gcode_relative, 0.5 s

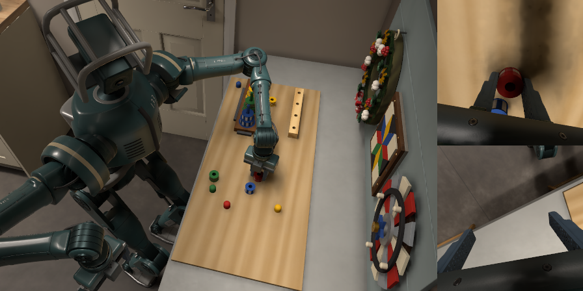R 291 -389 240, 0 0 -100, 0 100 0, 110. L 439 193 35, -1 0 -100, 100 5 -1, 35. Base. Camera 660 -532 1121, -30 56 -78, 88 48 0

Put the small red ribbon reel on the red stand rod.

T2 G91 G1 X-29.9 Y63.6 Z54.9 A0.0 B0.0 C0.0 S0.0
